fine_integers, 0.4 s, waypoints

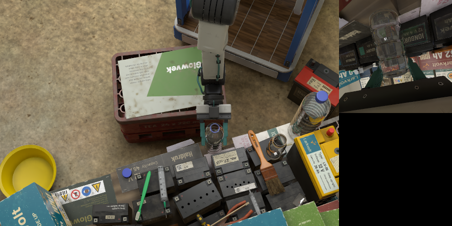R 840 141 106, 86 41 -31, -43 90 0, 59. Camera 1272 290 1577, -29 -21 -93, -44 90 -6
84047,14085,10600,-4186,18515,3077,5913

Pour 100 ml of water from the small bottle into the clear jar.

84036,13989,12284,-4187,18620,3024,4907
